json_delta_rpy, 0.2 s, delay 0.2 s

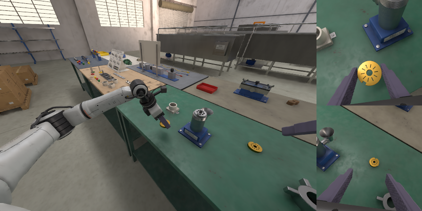R 468 -300 258, 59 0 -81, 0 -100 0, 81. L 570 132 82, 32 -36 -88, -74 -67 0, 57. Camera 154 29 489, 78 27 -57, 32 -95 0

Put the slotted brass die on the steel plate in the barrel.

{"left": {"position": {"x": 1.2, "y": -21.7, "z": 25.4}, "rotation": {"roll": 0.0, "pitch": -0.1, "yaw": 8.4}, "grip": 0.37}}
